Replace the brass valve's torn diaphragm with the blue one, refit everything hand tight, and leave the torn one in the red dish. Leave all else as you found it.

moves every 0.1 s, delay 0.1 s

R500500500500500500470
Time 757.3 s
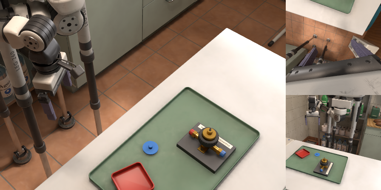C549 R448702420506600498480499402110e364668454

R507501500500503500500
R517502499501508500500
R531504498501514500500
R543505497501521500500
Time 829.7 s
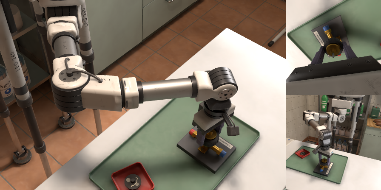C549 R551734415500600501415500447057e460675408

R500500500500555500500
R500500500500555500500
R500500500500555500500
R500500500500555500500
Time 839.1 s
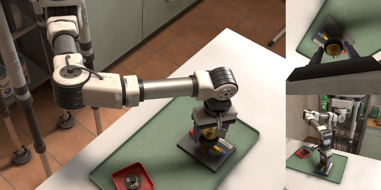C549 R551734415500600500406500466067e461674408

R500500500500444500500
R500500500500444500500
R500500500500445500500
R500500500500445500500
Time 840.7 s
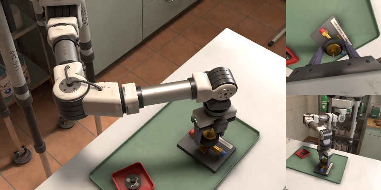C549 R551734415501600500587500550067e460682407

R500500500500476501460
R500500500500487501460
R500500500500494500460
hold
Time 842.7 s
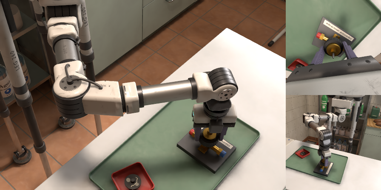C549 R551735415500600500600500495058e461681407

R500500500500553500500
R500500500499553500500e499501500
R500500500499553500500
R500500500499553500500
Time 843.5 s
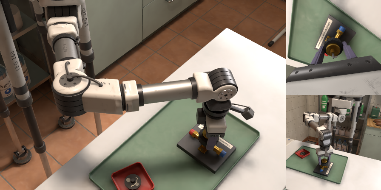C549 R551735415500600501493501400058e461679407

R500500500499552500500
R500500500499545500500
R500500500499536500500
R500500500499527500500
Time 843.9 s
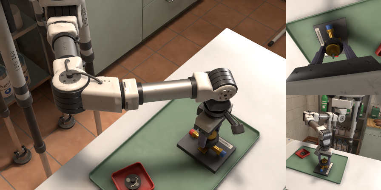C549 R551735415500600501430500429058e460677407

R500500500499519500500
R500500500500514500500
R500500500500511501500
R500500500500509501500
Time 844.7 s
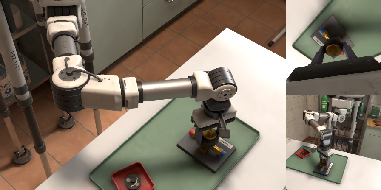C549 R551735415500600500407500463058e460675408

R500500500500509501500
R500500500500509501500
R500500500500510500500
R500500500500510500500
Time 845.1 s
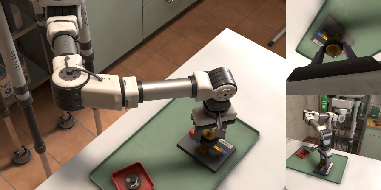C549 R551735415500600500403500476058e460674408

R500500500500510500500
R500500500500512500500
R500500500500515500500
R500500500500519500500
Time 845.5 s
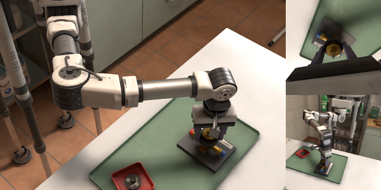C549 R551735415500600500400500493058e460674408

R500500500500522500500
R500500500500524500500
R500500500500526500500
R500500500500527500500
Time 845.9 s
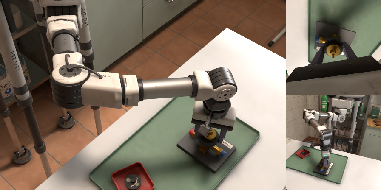C549 R551735415500600500404500527058e460672408

R500500500500526500500
R500500500500525500500
R500500500500524500500e500501500
R500500500500521500500
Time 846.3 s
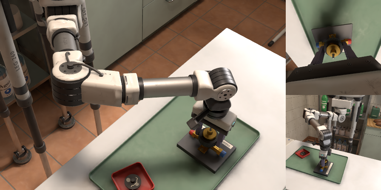C549 R551735415500600500421500561058e460671408

R500500500500517500500
R500500500500514500500
R500500500500512500500
hold
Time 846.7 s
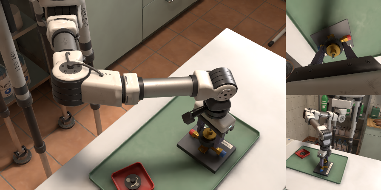C549 R551735415500600500438500578058e460671408

hold
R500500500500501500500
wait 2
R500500500500504500500
R500500500500507500500
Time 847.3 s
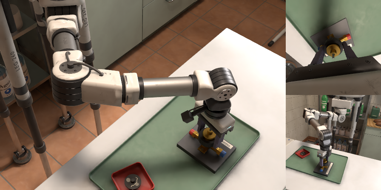C549 R551735415500600500441500581058e461670408

hold
hold
R500500500500504500500
R500500500500507500500
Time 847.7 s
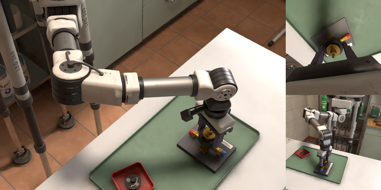C549 R551735415500600500445500584058e461670409

R500500500500506500500
hold
hold
R500500500500504500500
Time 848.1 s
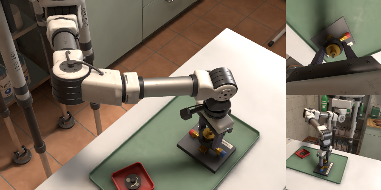C549 R551735415500600500451500587058e461670409

R500500500500507500500
hold
hold
R500500500500505500500
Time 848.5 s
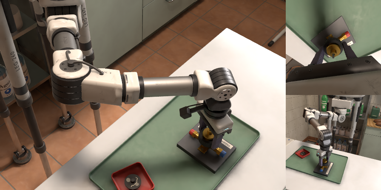C549 R551735415500600500455500590058e461670409

R500500500500508500500
hold
hold
R500500500500505500500
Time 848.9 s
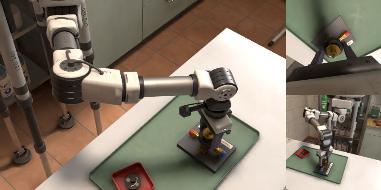C549 R551735415500600500461500592058e461669409

R500500500500507500500
R500500500500506500500
hold
hold
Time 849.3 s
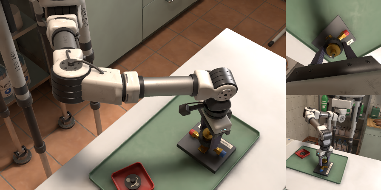C549 R551735415500600500467500594058e461669409

R500500500500501500510
R500500500500501500509
hold
hold
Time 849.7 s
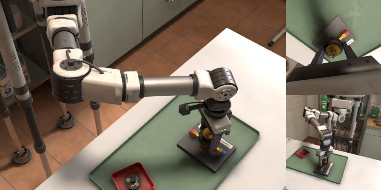C549 R551735415500600500467500595064e461669409

hold
hold
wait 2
R500500500500479500500
R500500500500459500500
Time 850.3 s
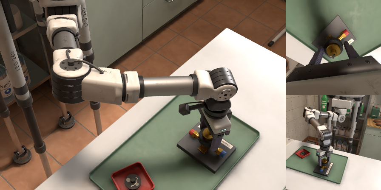C549 R551735415500600500465500594067e461669409

R500500500500451500500
R500500500500451500500
R500500500500451500500
R500500500500450500500
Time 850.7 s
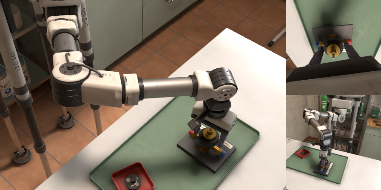C549 R551735415500600500412500547067e460671408

R500500500500450500500
R500500500500451500500
R500500499500451500500e501508499
R500500500500453500500
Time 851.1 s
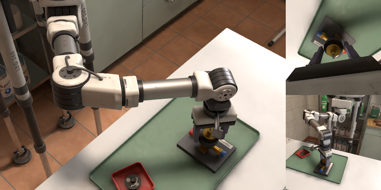C549 R551735415500600500403500475067e460674408

R500500500500464500500
R500500500500477500460
R500500500500488500460
R500500500500495500460
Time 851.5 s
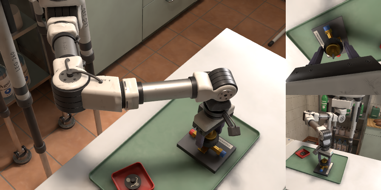C549 R551735415500600500425500433067e460676408

R500500500500498500500
R500500500500499500460
R500500500500500500490
R500500500500500500490
R500500500500500500490
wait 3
R500500500500503500500
R500500500500506500500
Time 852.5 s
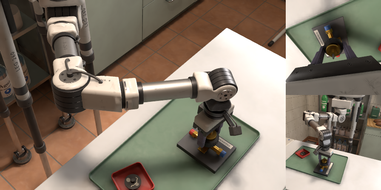C549 R551735415500600500427500431057e460676408

hold
R500500500500503500500
hold
hold
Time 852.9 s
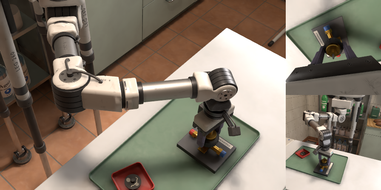C549 R551735415500600500424500435057e460676408

R500500500500505500500
R500500500500507500500
R500500500500506500500
hold
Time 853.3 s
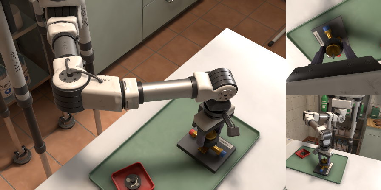C549 R551735415500600500421500438057e460676408

hold
R500501500500505500500
R500501500500509500500
R500501500500511500500
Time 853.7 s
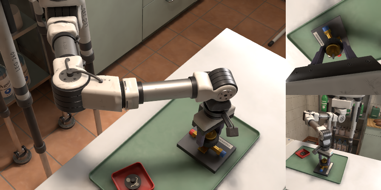C549 R551735415500600500419500441057e460676408

R500501500500511500500
R500501500500511500500
R500501500500511500500
R500501500500511500500
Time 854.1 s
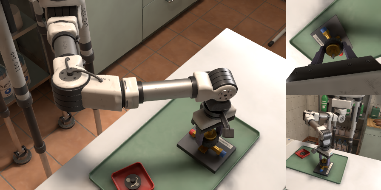C549 R551735415500600500412500453057e460675408

R500501500500511500500
R500501500500511500500
R500501500500511500500
R500500500500500500500
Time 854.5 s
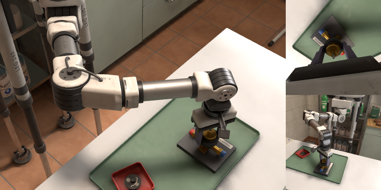C549 R551735415500600500406500465057e460675408

hold
hold
hold
hold
R500500500500503500500
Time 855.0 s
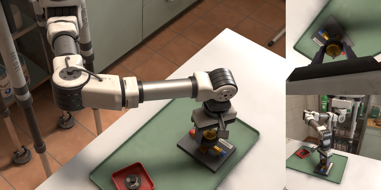C549 R551735415500600500406500466057e460674408

R500500500500507500500
R500500500500508500500
hold
hold
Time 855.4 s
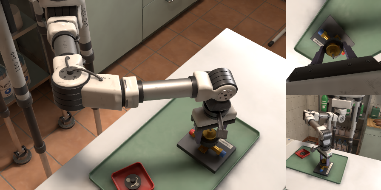C549 R551735415500600500405500470058e460674408

R500500500500503500520
hold
hold
hold
hold
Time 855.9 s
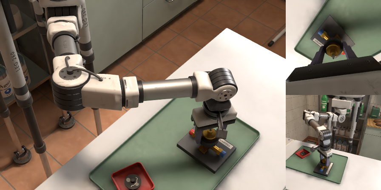C549 R551735415500600500404500471064e460674408

hold
hold
hold
R500491500
R500480500
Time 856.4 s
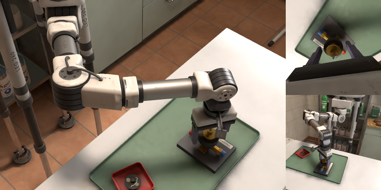C549 R551735415500600500404500473078e460674408

R500467500
R500458500500500499500
R500453500497500495500
R499452501493500491500
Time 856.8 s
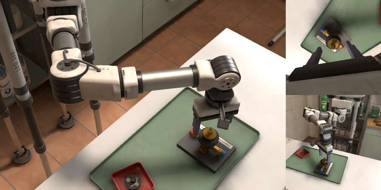C549 R551722415501600500404501473078e460668409

R494454504491500489500
R489458508490500488500
R482467514490500487500e462485503
R476476520491500487500e460500499
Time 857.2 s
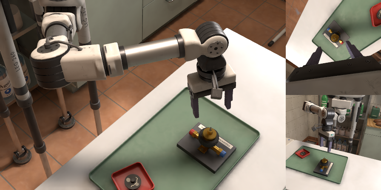C549 R548702417516598488405512472078e450657411

R471486523491500488500e460512496
R470492523492500489500e462511499
R475496519494500492500
R483498513496500495500
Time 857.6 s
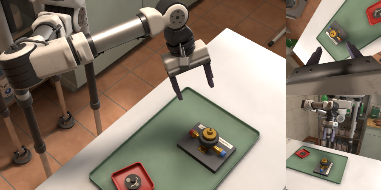C549 R537695426535590475409526469078e432659410

R492500506
R498500502
R500500500
hold
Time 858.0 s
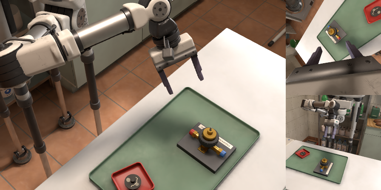C549 R532694429539588472410530468078e427659411

hold
hold
hold
hold
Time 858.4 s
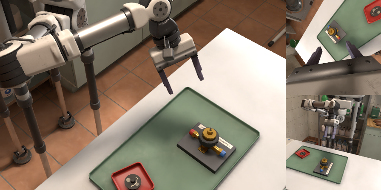C549 R532694429538588472410529468078e427659411

hold
hold
hold
hold
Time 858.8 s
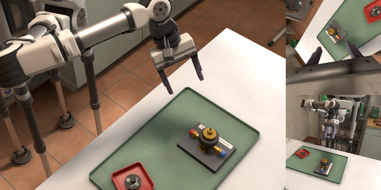C549 R532694429538588472410529468078e427659411

done
